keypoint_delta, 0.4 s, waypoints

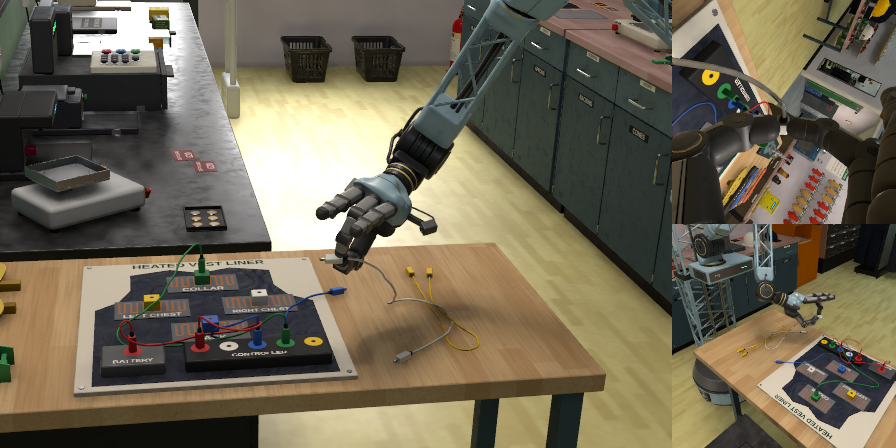R 28 667 1567, -52 45 -73, 1 -85 -53, 5, tips 0 -16 157, 30 102 174, 0 12 160, -30 103 174. Base. Camera 1701, 1 36 93, 100 -4 0

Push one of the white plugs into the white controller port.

R481510480464464509451469530t500512492i500500500m500480488r500505497 B500500500
